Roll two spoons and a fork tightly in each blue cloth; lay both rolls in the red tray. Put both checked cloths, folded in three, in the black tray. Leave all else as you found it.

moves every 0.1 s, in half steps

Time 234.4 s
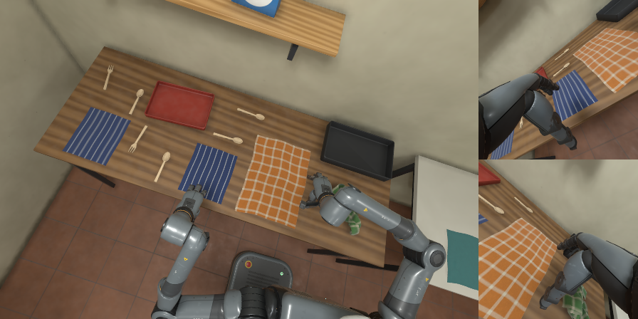C569 R599726300500600500526500597096t517487622i529606624m506607625r482607621e675690244 L487728284500600500475500403096t517513622i529394623m506393625r482393621e468741197

hold
Rm500498500
Rm500481499r501490501
Rm500456486r504458495
Ri500499500m500444464r505437468
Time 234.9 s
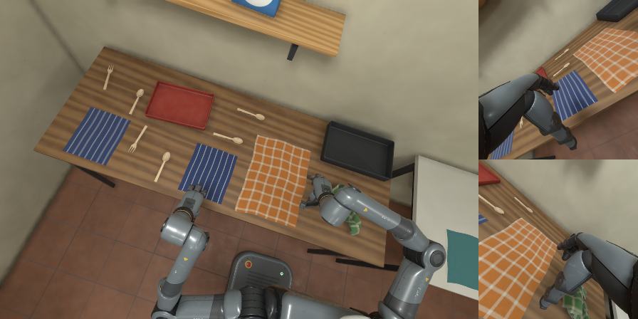C569 R599726300500600499526500597086t517487622i529606624m506575618r485579621e675690244 L487728284500600500475500403096t517513622i529394623m506393625r482393621e468741197

Rm500457457r504447448
Rm500480468r501475453
hold
Rm500498494
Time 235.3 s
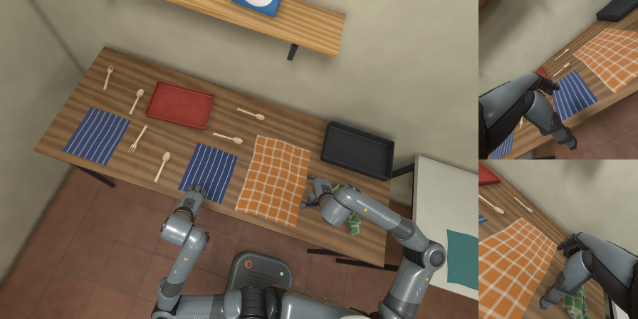C569 R599726300500600500526500597071t517487622i529605624m506544579r487540569e675690244 L487728284500600500475500403096t517513622i529394623m506393625r482393621e468741197

Rm500500495r500500497
Lm500502500
Lm500519499r501511501
Lm500544486r504542495
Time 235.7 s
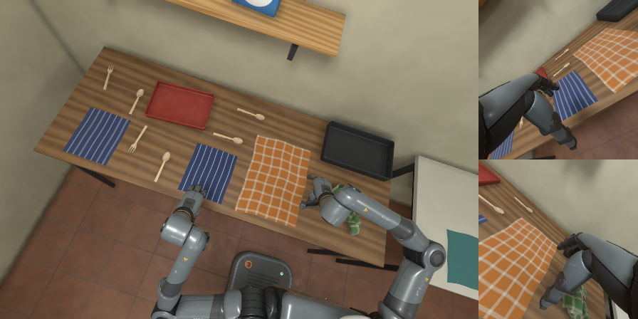C569 R599726300500600500526500597071t517487622i529605624m506544575r487540567e675690244 L487728284500600500475500403096t517513622i529394623m506398625r482395621e468741197

Li500501500m500556464r505563468
Lm500543457r504553450
Lm500520468r501526456
hold
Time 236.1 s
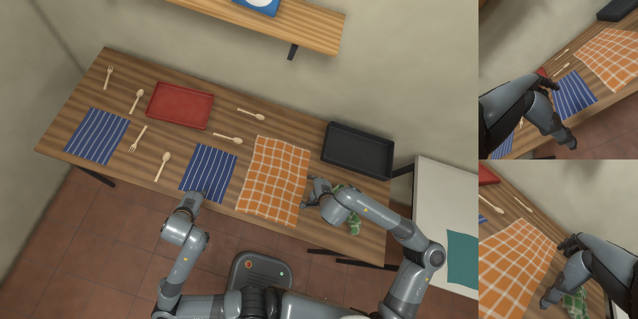C569 R599726300500600500526500597071t517487622i529605624m506544575r487540567e675690244 L487728284500600500475500403071t517513622i529395624m506456583r487460577e468741197

Lm500501494r500501493
Ri500499501 Li500501501m500500495r500499495
R508500495500496500500t500506502i499489502 L512500500500504500500t500494502i499511502
R519502486500490500500t500511502i498483500 L528502499500510500500t500489502i498517500
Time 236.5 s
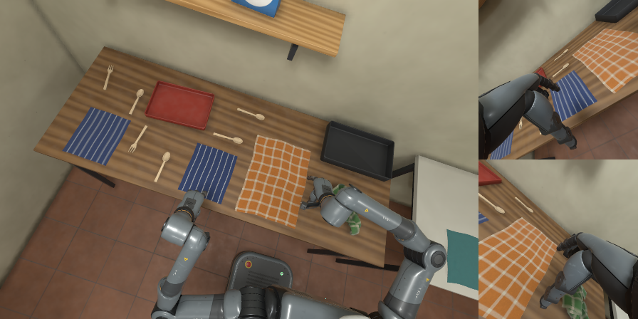C569 R600726299500600499524500597065t517490623i528598625m506544575r487540567e676690243 L488728284500600500473500404065t517510623i528401625m506456575r487460567e468741197

R536506475500484500500t500512502i499486499 L550502502500516500500t500488502i499514499
R550508467500478500500t500511500i499490493 L572504502500524500500t500489500i499510493
R558508461500474500500t500510494i499490486 L584506502500528500500t500490494i499510486
R559508459500472500500t500509491i499489486 L585506501500528500500t500491491i499511486
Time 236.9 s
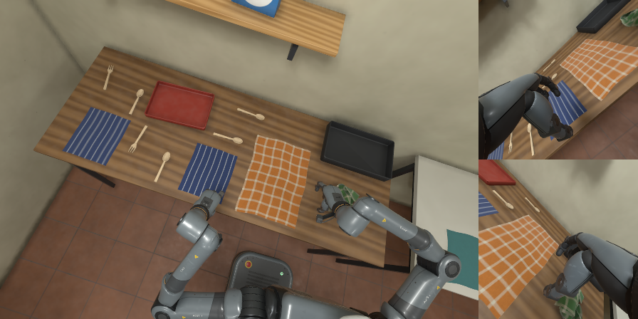C569 R609727293500600500510500600043t517503623i527583618m506544575r487540567e689693236 L502729285500600500459500409043t517497623i527417618m506456575r487460567e468740201

R557510460500472500500t500511485i499490491 L583506501500528500500t500489485i499510491
R556510461500472500500t500511488i499491497 L581506502500528500500t500489488i499509497
R557508460500472500500t500511492i500496499 L581506502500528500500t500489492i500504499e493476523
R558508461499472498500t500507498 L583506501500528500500t500493498
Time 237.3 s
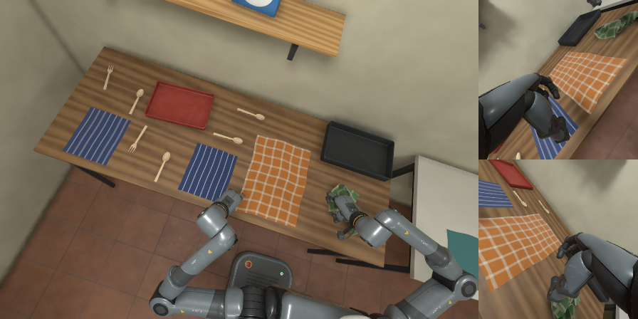C569 R623729283500600501486499599023t517519608i526571609m506544575r487540567e704697222 L522730285499600500439499421022t517482608i526429609m506456575r487460567e467736206

R558510461497472499500t500505499i499493498m500500499r500500499 L583506501501528497500t500495499i499507498m500500499r500500498
R557510460498472501500t500501500i500498500m500500501r500501500 L582506503501528497500t500499500i500502500m500500501r500500499
R557510460500472500500t500502499m500500501 L582506503500528500500t500498499
R557508460500472500500t500502499i500498500m500501500 L583506501500528500500t500498499i500502500m500499500
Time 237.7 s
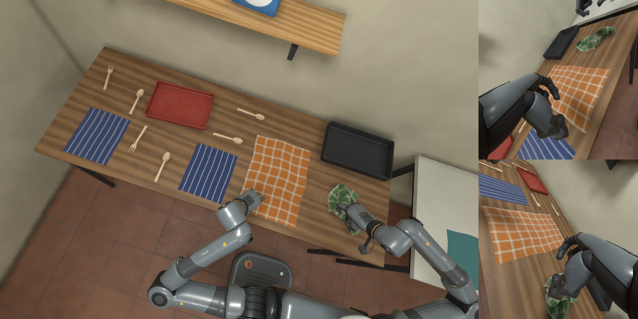C569 R635731274500600501465499594018t517522608i526569609m506544575r487541566e714700202 L540732286499600500424499436018t517478608i526431609m506456575r487460566e466729215

R553508465497474499500t501509497i499491496m500500497r500500497 L575506500501526497500t501491497i499509496m500500497r500500498
R545508470497478499500t500501500i500499500m500500499r500499500 L565504502501522497500t500499500i500501500m500500499r500500501
R527508476499480498500i501504501m500500501e509520457 L549504503502516499500i501496502m500500501
R518504484499486498500r500500502e512572497 L533502501500512500500e502460515
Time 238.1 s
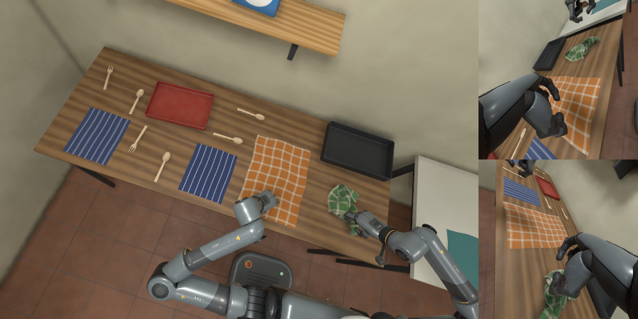C569 R643732268500600500452500588013t518525607i526566608m506544574r487540566e717701187 L552733286499600500415499447013t518475607i526434608m506456574r487460566e467719222

R518502491498494501500i500503501m500500501e508580514 L520502502i500497501m500500501
R515500498e504548507 L508500502
Re501512502
hold
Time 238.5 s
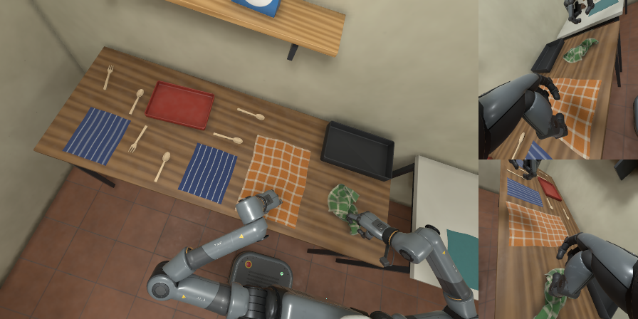C569 R645733267500600500449500586016t517524607i526569609m506544575r487540567e718712188 L554733286499600500414499449016t517476607i526431609m506456575r487460567e467715223

hold
hold
L503500501
L503500501500502500500
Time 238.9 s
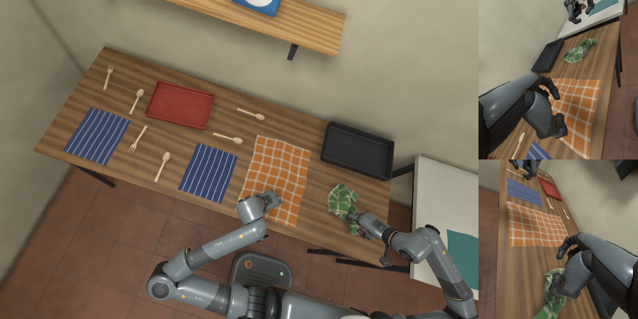C569 R645733267500600500449500586016t517524607i526569609m506544575r487540567e718712188 L554733286499600500414499449016t517476607i526431609m506456575r487460567e467715223

hold
hold
L500498500
R500492500e500492500 L502490499e500492500
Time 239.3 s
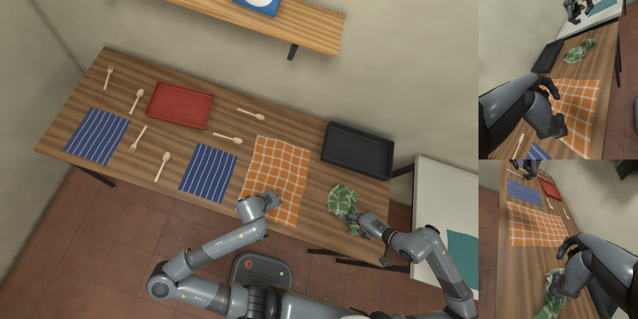C569 R645733267500600500449500586016t517524607i526569609m506544575r487540567e718712188 L554733286500600500414500450016t517476607i526431609m506456575r487460567e467715223

R500478500e500478500 L502478499e500480500
R500464500e501470502 L500464500e499470503
R500454500e499460503 L500452500e498458501
R500450500e501456502 L500450500e500454500
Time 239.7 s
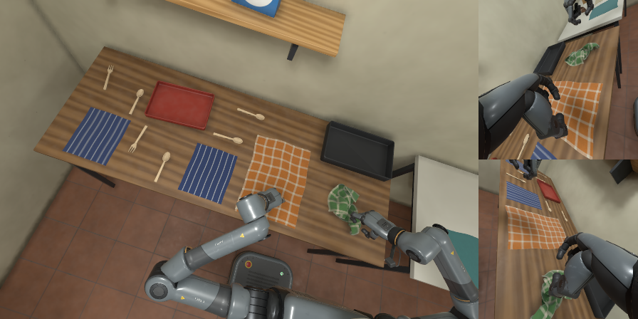C569 R645724267500600500450500586016t517524607i526569609m506544575r487540567e718706189 L555724286500600500414500450016t517476607i526431609m506456575r487460567e467708223

R500454500e500456500 L500456500e500458500
R500466500e500466500 L500466500e499468498
R500470500e502470499 L500470500e500470500
R500464500e502466499 L500466500e500464500
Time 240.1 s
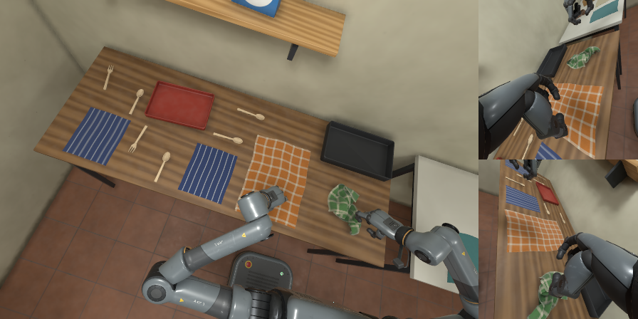C569 R645716267500600500450500586016t517524607i526569609m506544575r487540567e718698189 L555716286500600500414500450016t517476607i526431609m506456575r487460567e467700224

R500460500e500460500 L500462500e499462498
R500464500e500464500 L499464498e499464498
R500466500e502466499 L500464500e500464500
R500462500e500462500 L500460500e500460500
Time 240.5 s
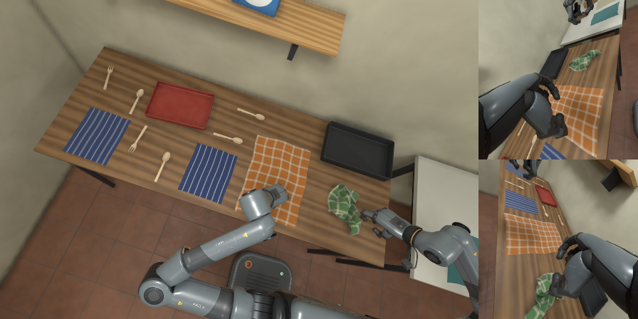C569 R645708267500600500450500586016t517524607i526569609m506544575r487540567e718690189 L555708286500600500414500450016t517476607i526431609m506456575r487460567e467692223

R500460500e500460500 L500460500e500460500
R500460500e500458500 L500462500e499462498
R500468500e501460494 L500470500e498464497
R500482500e501472494 L500482500e498476497
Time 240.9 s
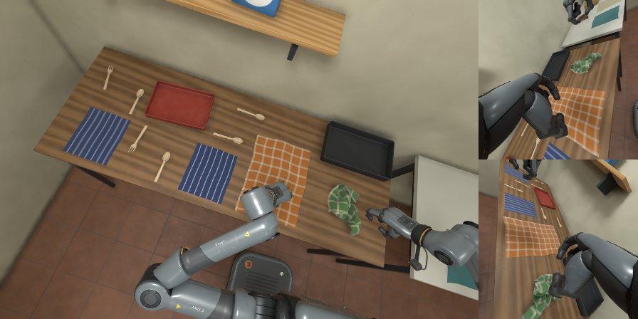C569 R645701267500600500450500586016t517524607i526569609m506544575r487540567e718681189 L555701286500600500414500450016t517476607i526431609m506456575r487460567e467684223

Le498492497
hold
hold
hold
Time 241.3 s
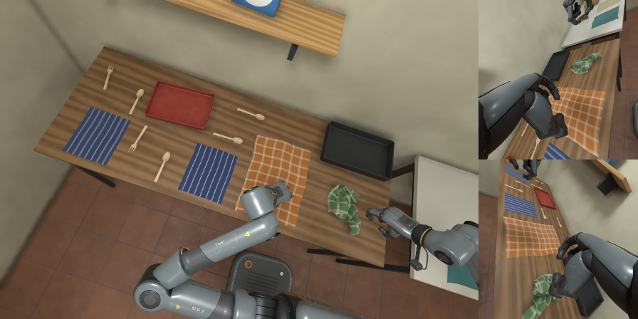C569 R645700268500600500450500586016t517524607i526569609m506544575r487540567e718680189 L555700286500600500414500450016t517476607i526431609m506456575r487460567e467683223

hold
B500500502
B500500506
B500500513
L500500500 B500500521
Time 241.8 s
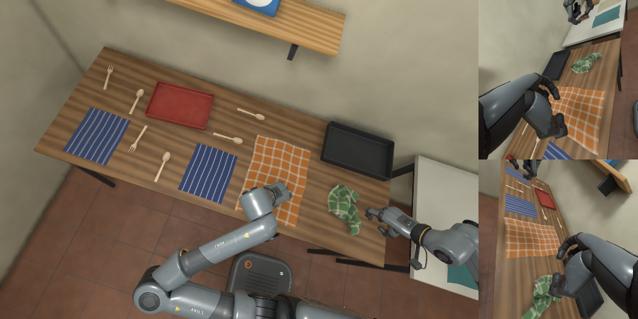C569 R644700268500600500448500586016t517524607i526569609m506544575r487540567e718680191 L553700286500600500414500448016t517476607i526431609m506456575r487460567e466683221

L497500499 B500500529
R497500499 B500500535
B500500540
B500500546
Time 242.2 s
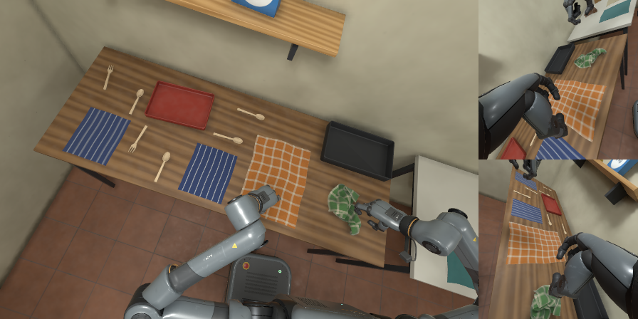C569 R636700273500600500441500581016t517524607i526569609m506544575r487540567e715680203 L544700282500600500419500442016t517476607i526431609m506456575r487460567e462683209

B500500551
B500500557
R497498499 B500500562
B500500567
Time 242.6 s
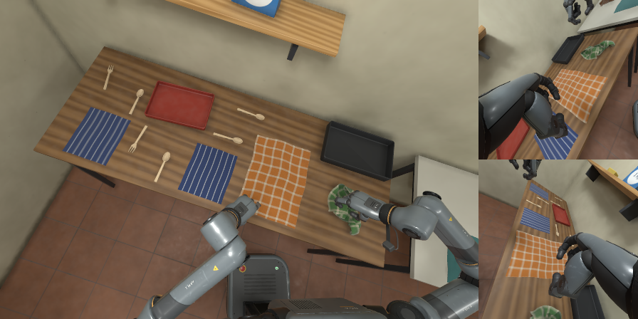C569 R617700280500600500428500569016t517524607i526569609m506544575r487540567e709680225 L525700273500600500431499428016t517476607i526431609m506456575r487460567e458683188

L499500498 B500500571
B500500575
R500500500 L499500498500498500500 B500500578
B500500581
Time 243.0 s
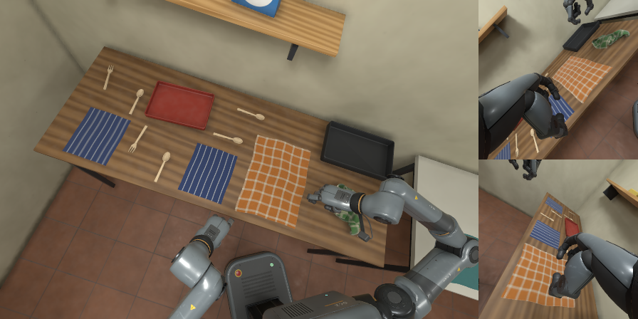C569 R593700284500600500414500551016t517524607i526569609m506544575r487540567e695680250 L504700256500600500449500414016t517476607i526431609m506456575r487460567e458683159

B500500584
B500500585
B500500586
B500500586
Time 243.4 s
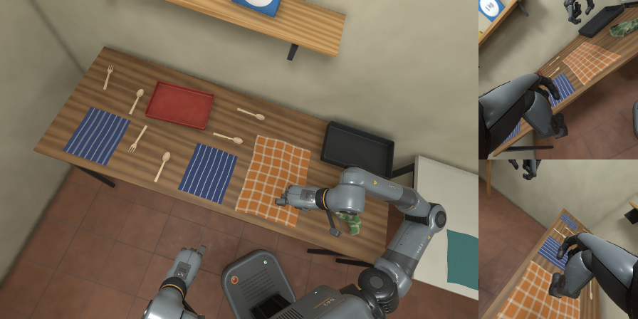C569 R565700282500600500404500528016t517524607i526569609m506544575r487540567e672680275 L486700233500600499472499404016t517476607i526431609m506456575r487460567e466683128

B500500586
B500500586
B500500584
B500500583
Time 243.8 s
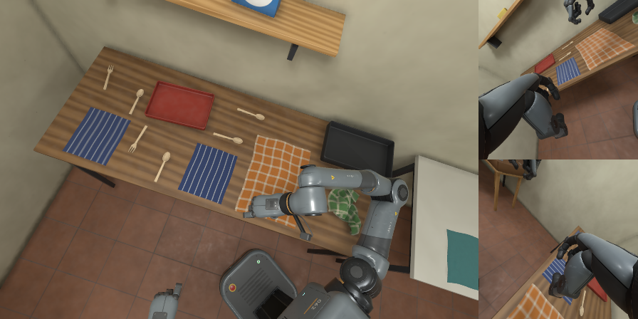C569 R539700273500600500400500503016t517524607i526569609m506544575r487540567e644680293 L475700206500600500497500400016t517476607i526431609m506456575r487460567e482683099

B500500580
B500500577
B500500573
B500500570
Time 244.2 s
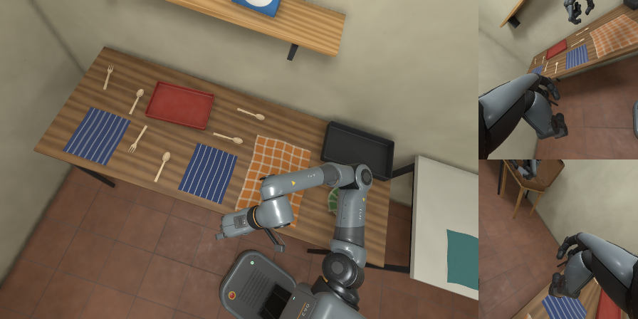C569 R517700259500600500402500480016t517524607i526569609m506544575r487540567e615680303 L470700179500600500520500402016t517476607i526431609m506456575r487460567e502683076

B500500566
B500500560
B500500555
L501498502 B500500549
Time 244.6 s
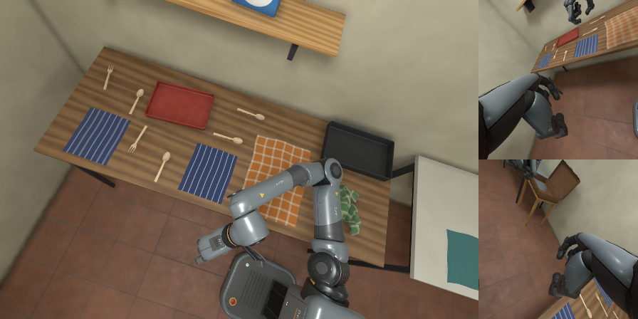C569 R503700245500600500407500463016t517524607i526569609m506544575r487540567e591680306 L471700158500600500538500408016t517476607i526431609m506456575r487460567e521683062

B500500543
R501500502 B500500536
B500500530
B500500524
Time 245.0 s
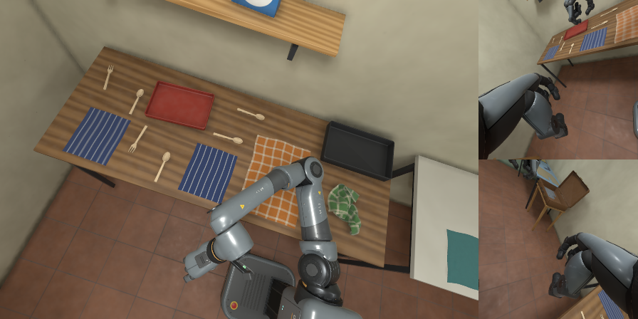C569 R495700235500600500412500452016t517524607i526569609m506544575r487540567e576680305 L474700145500600500548500412016t517476607i526431609m506456575r487460567e535683056

R501500502 B500500518
L499500503500502500500 B500500511
hold
R501500502 B503500500
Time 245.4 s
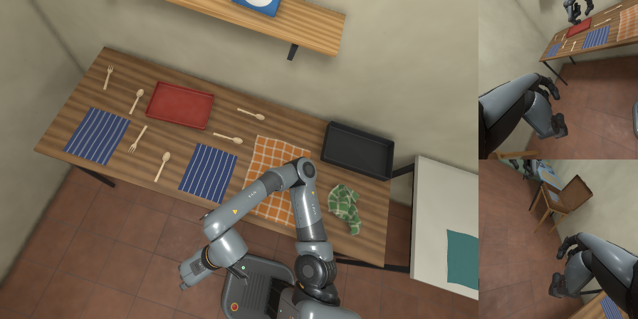C569 R493700231500600500414500449016t517524607i526569609m506544575r487540567e571680305 L475700141500600500551500414016t517476607i526431609m506456575r487460567e539683054

B509500499
B516500499
B521500499
B527500500
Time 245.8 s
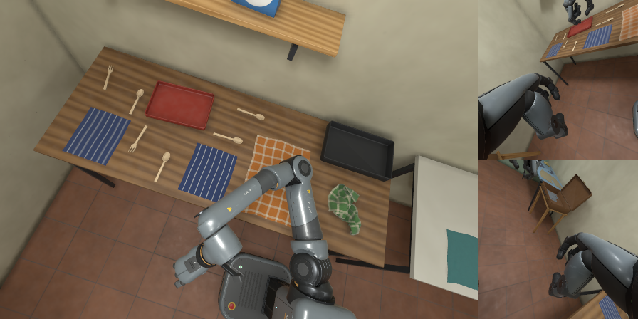C569 R488700233500600500414500449016t517524607i526569609m506544575r487540567e566680306 L470700142500600500551500414016t517476607i526431609m506456575r487460567e533683055

B533500500
B538500500
R498500501 B542500500
B548500500
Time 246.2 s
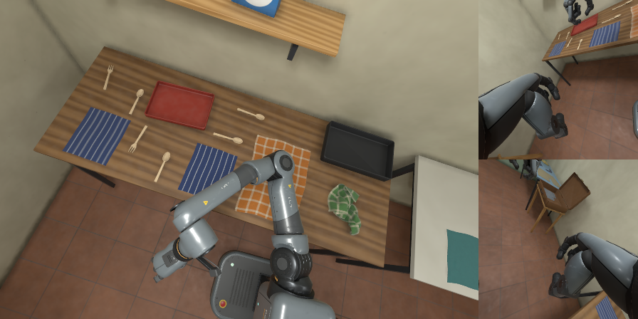C569 R473700237500600500414500449016t517524607i526569609m506544575r487540567e551680310 L454700146500600500551500414016t517476607i526431609m506456575r487460567e518683059

B553500500
B556500500
B560500500
B564500500
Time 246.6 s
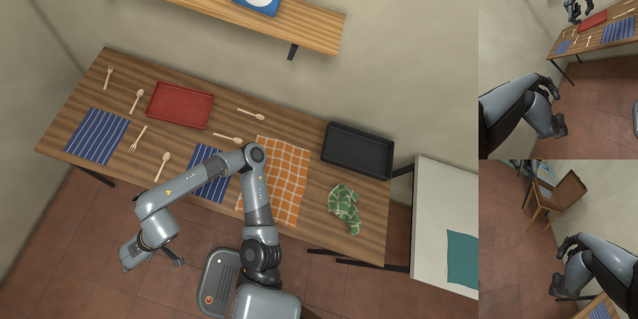C569 R449700243500600500414500449016t517524607i526569609m506544575r487540567e527680316 L431700152500600500551500414016t517476607i526431609m506456575r487460567e494683065

B567500500
B569500500
B571500500
B573500500
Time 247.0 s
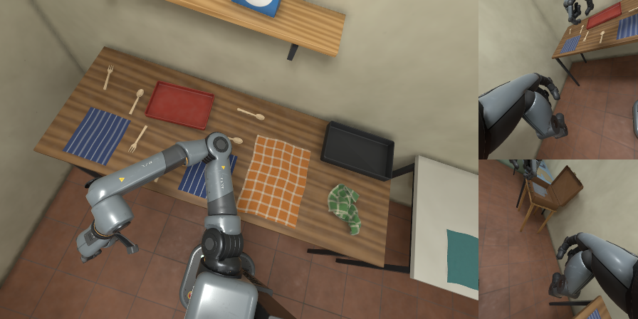C569 R420700250500600500414500449016t517524607i526569609m506544575r487540567e499680324 L402700160500600500551500414016t517476607i526431609m506456575r487460567e465683073

B574500500
B574500500
B574500500
B574500500
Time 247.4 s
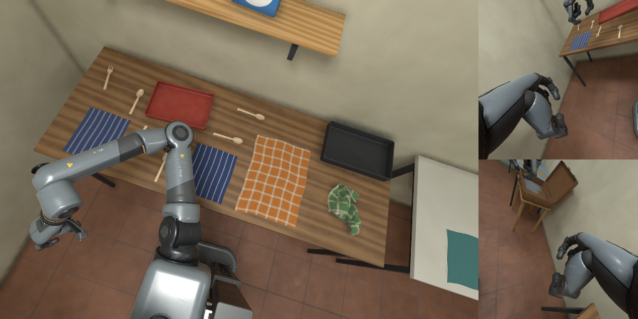C569 R389700258500600500414500449016t517524607i526569609m506544575r487540567e467680331 L371700168500600500551500414016t517476607i526431609m506456575r487460567e434683081

B573500500
B572500500
B570500500
B567500500
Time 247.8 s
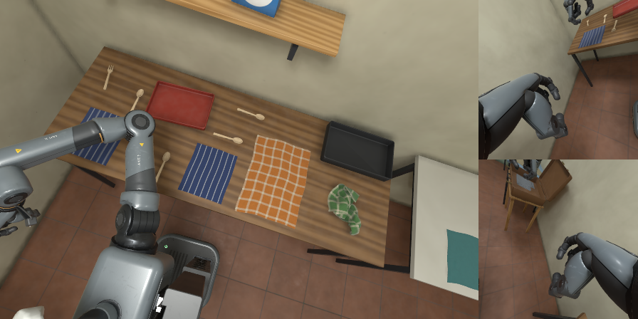C569 R362700265500600500414500449016t517524607i526569609m506544575r487540567e437680339 L344700174500600500551500414016t517476607i526431609m506456575r487460567e404683088

B564500500
B562500500
B558500500
B553500500
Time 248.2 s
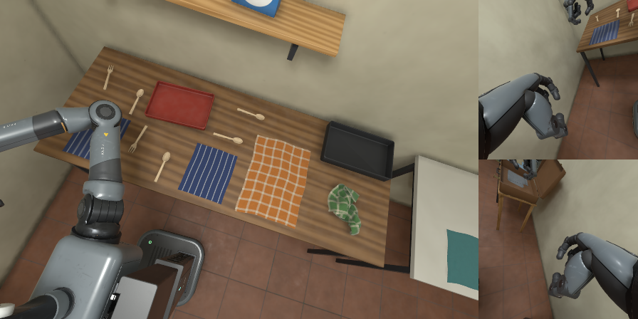C569 R333700273500600500414500449016t517524607i526569609m506544575r487540567e411680346 L314700182500600500551500414016t517476607i526431609m506456575r487460567e378683095

B549500500
B545500500
B540500500
B534500500
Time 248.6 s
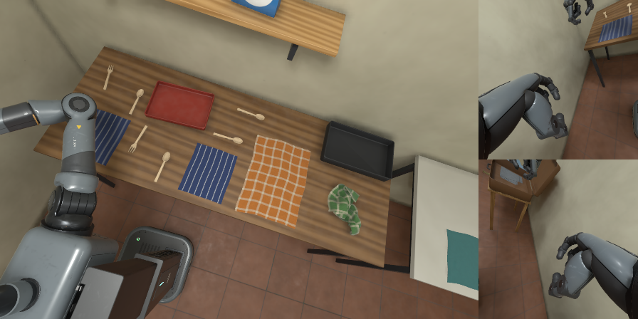C569 R314700278500600500414500449016t517524607i526569609m506544575r487540567e392680351 L295700187500600500551499414016t517476607i526431609m506456575r487460567e359683100

B528500500
B523500500
B517500500
B511500500
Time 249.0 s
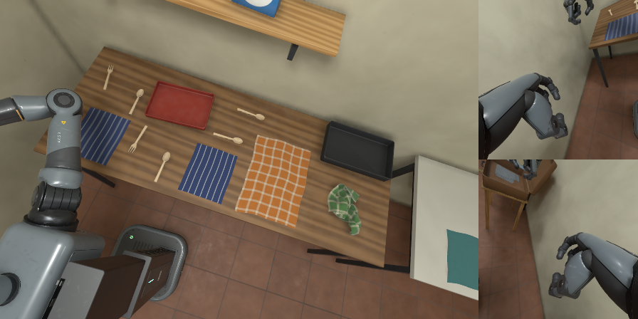C569 R303700280500600500414500449016t517524607i526569609m506544575r487540567e382680353 L285700189500600500551499414016t517476607i526431609m506456575r487460567e349683102

hold
B502500498
B503500492
B505500484
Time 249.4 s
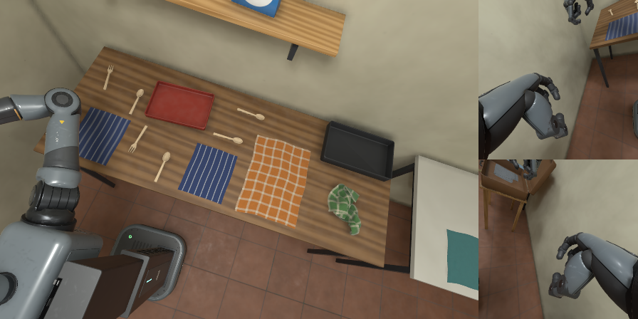C569 R303700281500600500414500449016t517524607i526569609m506544575r487540567e381680354 L284700190500600500551500414016t517476607i526431609m506456575r487460567e347683103

B508500476
B510500470
Re497504499 L498500504 B513500464
R501500502 B515500457
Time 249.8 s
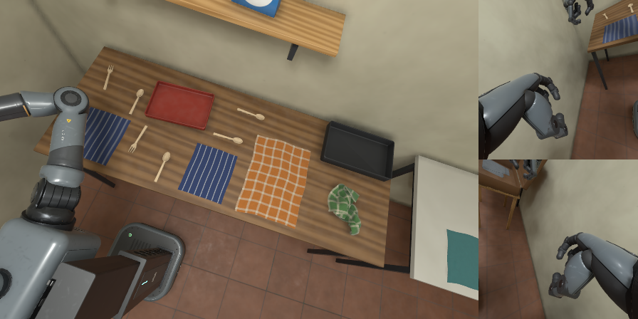C569 R304700290500600500410500457016t517524607i526569609m506544575r487540567e388680356 L277700201500600500543500410016t517476607i526431609m506456575r487460567e333683109

L501500502 B517499451
R499500503 B518499446
B520499441
L499500503 B522499437
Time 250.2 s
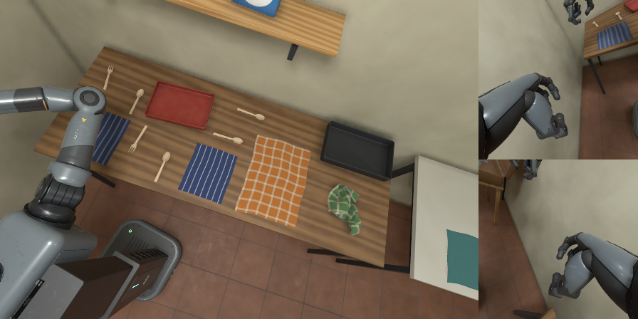C569 R308700306500600500404500472016t517524607i526569609m506544575r487540567e402680358 L268700223500600500528500404016t517476607i526431609m506456575r487460567e308682123

B524499431
R501500502 B525498427
B527498423
B528498420
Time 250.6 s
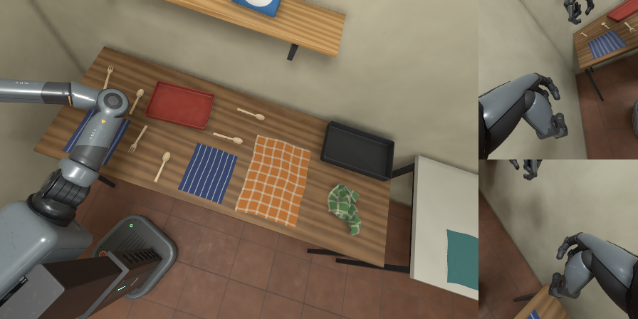C569 R318700327500600500400500493016t517524607i526569609m506544575r487540567e421680357 L261700254500600500507500400016t517476607i526431609m506456575r487460567e279682148

B528498419
B529498416
B529497415
B530497414
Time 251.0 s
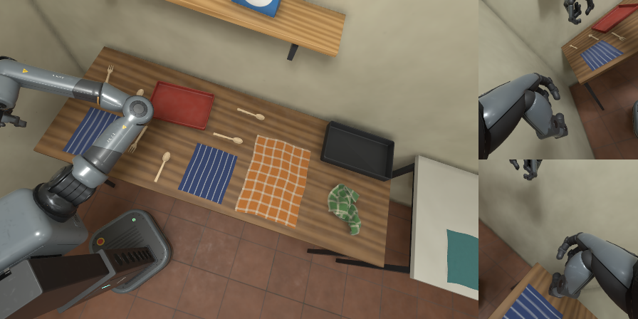C569 R334700347500600500402500518016t517524607i526569609m506544575r487540567e442680351 L261700291500600500482500402016t517476607i526431609m506456575r487460567e252682184

B530497415
B530497417
B529497417
B529497419
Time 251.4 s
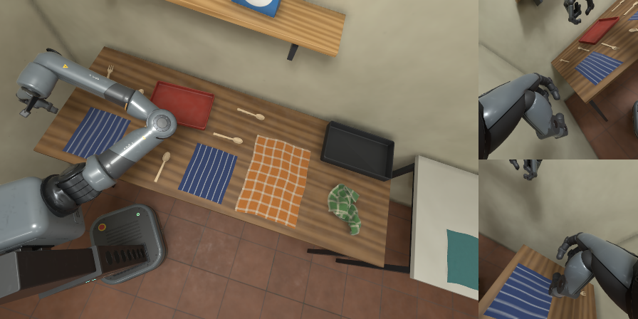C569 R356700364500600500409500542016t517524607i526569609m506544575r487540567e461680340 L271700328500600500457500410016t517476607i526431609m506456575r487460567e235682227

B528497422
B527497424
B526498427
B525498432
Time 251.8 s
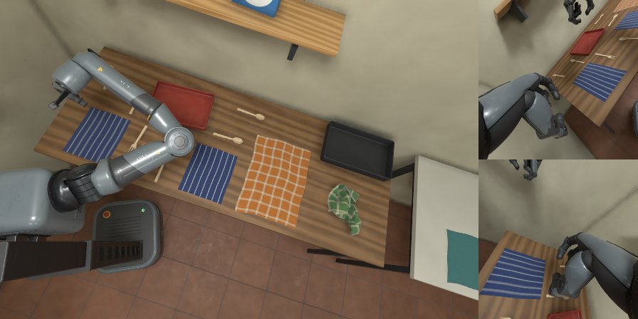C569 R379700374500600500422500562016t517524607i526569609m506544575r487540567e476680326 L288700359500600500437499422016t517476607i526431609m506456575r487460567e229682269

B523498435
B521498438
B519498444
B518498450
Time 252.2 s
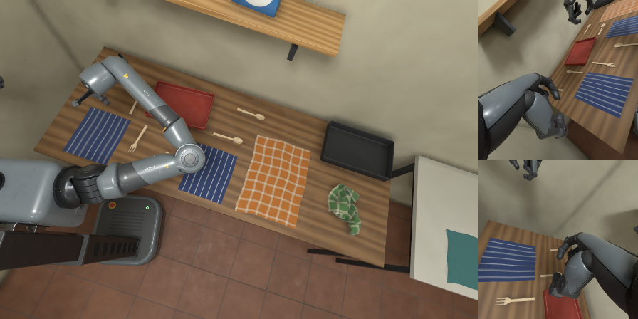C569 R397700377500600500433500575016t517524607i526569609m506544575r487540567e485680313 L304700378500600500425499434016t517476607i526431609m506456575r487460567e232682302

B516498455
B514499461
R497500499 B511499467
L498498497 B509499473
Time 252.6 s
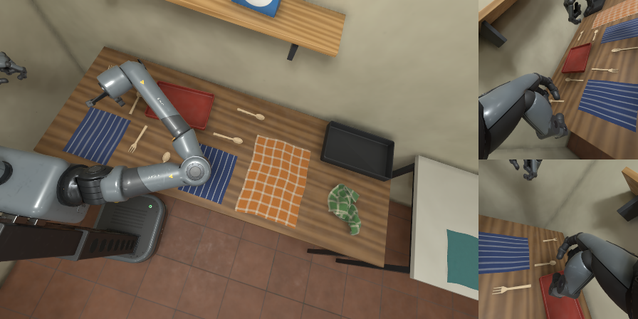C569 R412700378500600500444500583016t517524607i526569609m506544575r487540567e489680304 L320700392500600500417499445016t517476607i526431609m506456575r487460567e237682323

B507499478
R499498498 B505499485
L497500499 B502499492
hold
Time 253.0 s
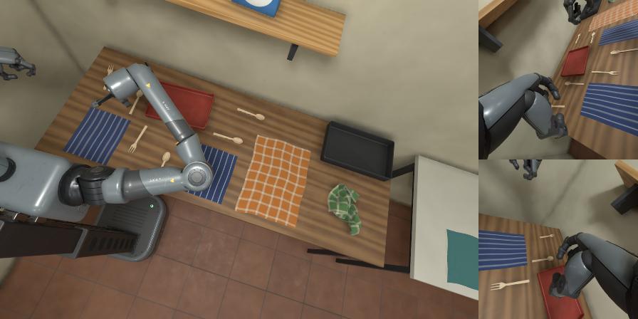C569 R417700378500600500448500585016t517524607i526569609m506544575r487540567e490680300 L326700395500600500414499448016t517476607i526431609m506456575r487460567e239683331

hold
hold
R500500500
hold
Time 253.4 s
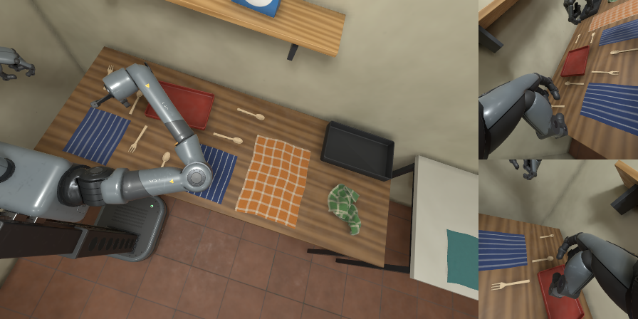C569 R416700378500600500448500586016t517524607i526569609m506544575r487540567e490680300 L325700395500600500414500448016t517476607i526431609m506456575r487460567e239683331

hold
hold
hold
B500500500
